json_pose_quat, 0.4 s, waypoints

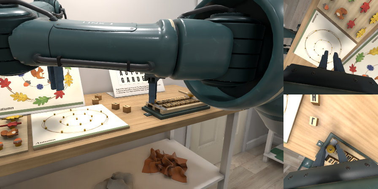R 416 107 52, -1 0 -100, 73 -68 -1, 34. L 461 423 119, -1 -2 -100, 91 42 -2, 18. Base. Camera -133 480 234, 83 -49 -25, -51 -86 2
{"right": {"position": [0.416, 0.107, 0.052], "rotation": [0.003, -0.917, -0.399, 0.002], "gripper": 0.034}, "left": {"position": [0.461, 0.423, 0.119], "rotation": [0.001, 0.537, 0.844, -0.012], "gripper": 0.018}, "base": [0.000, 0.000, 0.000]}

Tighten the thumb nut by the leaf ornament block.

{"right": {"position": [0.416, 0.107, 0.053], "rotation": [0.004, -0.917, -0.398, 0.002], "gripper": 0.000}}
